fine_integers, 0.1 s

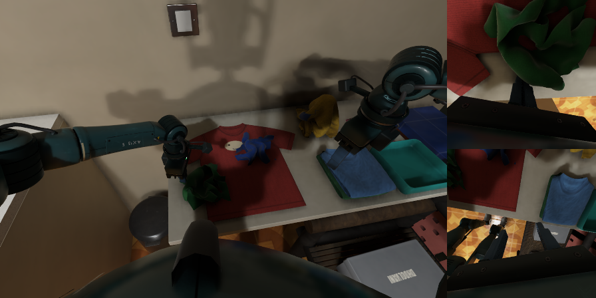R 389 -303 1043, 9 1 -100, 48 -87 4, 61. L 508 87 836, 0 0 -100, -98 20 0, 3. Base. Head -5 48. Camera 108 -7 1407, 67 -6 -74, -9 -100 0
38939,-30296,104328,30253,7819,1380,6057,50847,8729,83561,19882,-24309,4,256,0,0,0,-881,8369

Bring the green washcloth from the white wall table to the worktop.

38940,-30289,104345,30251,7818,1383,6057,51474,9676,84126,20644,-23713,-51,324,1,-13,1,-906,8372
